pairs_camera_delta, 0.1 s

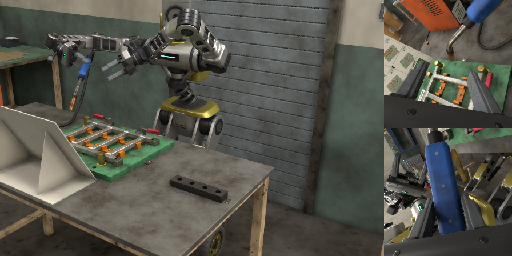R -485 -284 1967, 80 56 -21, -32 69 64, 37. L -357 -231 1839, -88 48 -3, 20 42 89, 62. Base. Camera 726, 2 -93 -36

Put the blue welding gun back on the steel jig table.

R: position x=-20 y=+6 z=+13 rotation rx=-5.2 ry=-7.9 rz=+2.5 grip=-10 | L: position x=+0 y=+0 z=+0 | base forward=+0 left=+0 turn_left=+0.0
